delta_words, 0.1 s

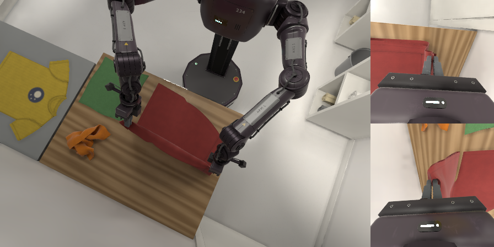R -231 866 173, -23 84 -49, 36 54 76, 4. L 129 1007 -12, -16 92 -34, -39 -38 -84, 6. Base. Camera 2011, 0 98 19, 100 0 0

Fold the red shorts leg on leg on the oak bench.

R right 0 tipaway 0 close 3 L right 0 tipaway 0 open 1 B500500500
